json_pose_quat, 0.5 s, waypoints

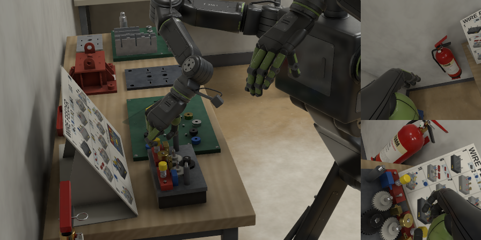R 472 -156 977, 6 -28 -96, 98 20 0, 20, tips 16 23 107, 17 71 108, 7 44 67, -10 40 59, -22 40 54. L 403 211 1279, 0 0 -100, -100 0 0, 96, tips 15 12 123, 21 -106 124, 4 -106 125, -13 -107 122, -28 -104 102. Base. Camera 1109 1028 1766, -45 -76 -47, -85 53 -4
{"right": {"position": [0.472, -0.156, 0.977], "rotation": [0.110, 0.628, 0.765, -0.090], "gripper": 0.020, "thumb": [0.016, 0.023, 0.107], "index": [0.017, 0.071, 0.108], "middle": [0.007, 0.044, 0.067], "ring": [-0.010, 0.040, 0.059], "little": [-0.022, 0.040, 0.054]}, "left": {"position": [0.403, 0.211, 1.279], "rotation": [0.001, 0.708, -0.707, -0.001], "gripper": 0.096, "thumb": [0.015, 0.012, 0.123], "index": [0.021, -0.106, 0.124], "middle": [0.004, -0.106, 0.125], "ring": [-0.013, -0.107, 0.122], "little": [-0.028, -0.104, 0.102]}, "base": [0.000, 0.000, 0.000]}

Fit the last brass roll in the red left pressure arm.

{"right": {"position": [0.444, -0.184, 1.012], "rotation": [0.091, 0.741, 0.658, -0.101], "thumb": [0.016, 0.022, 0.106], "middle": [0.006, 0.043, 0.074], "ring": [-0.010, 0.040, 0.064], "little": [-0.021, 0.039, 0.059]}, "left": {"position": [0.403, 0.212, 1.278]}}
